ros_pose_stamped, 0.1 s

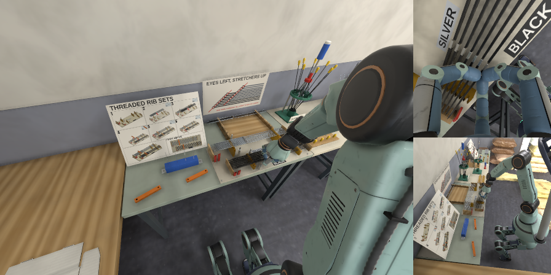R 378 -217 27, 23 8 -97, -97 1 -23, 2, tips 0 -11 131, 7 4 132, -6 4 132. Base. Head -18 45. Camera 86 185 586, 67 -22 -71, -31 -95 0
pose: {position: {x: 0.3776, y: -0.2170, z: 0.0272}, orientation: {x: -0.703, y: 0.701, z: -0.054, w: 0.108}}
gripper: {position: 0.0017}
thumb: {thumb_x: 0.0000, thumb_y: -0.0108, thumb_z: 0.1311}
index: {index_x: 0.0073, index_y: 0.0041, index_z: 0.1320}
middle: {middle_x: -0.0062, middle_y: 0.0041, middle_z: 0.1325}
base: {forward: 0.0000, left: 0.0000, turn_left: 0.000}
head: {pan: -0.314, tilt: 0.785}

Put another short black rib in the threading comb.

pose: {position: {x: 0.3775, y: -0.2170, z: 0.0274}, orientation: {x: -0.703, y: 0.701, z: -0.054, w: 0.109}}
gripper: {position: 0.0160}
thumb: {thumb_x: 0.0000, thumb_y: -0.0174, thumb_z: 0.1325}
index: {index_x: 0.0148, index_y: 0.0087, index_z: 0.1324}
middle: {middle_x: -0.0147, middle_y: 0.0086, middle_z: 0.1329}
base: {forward: 0.0000, left: 0.0001, turn_left: 0.000}
head: {pan: -0.313, tilt: 0.785}
